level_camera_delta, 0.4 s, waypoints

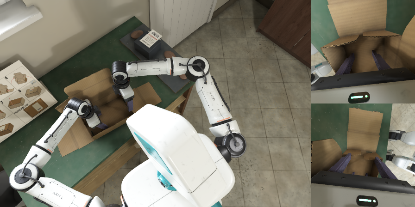R -144 958 423, -3 100 -6, 51 -4 -86, 95. L -273 1035 342, 14 99 9, -51 0 86, 70. Base. Camera 1052, 1 92 39, 100 -1 0

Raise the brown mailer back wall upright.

R498514504502498501478 L499510501500500500499
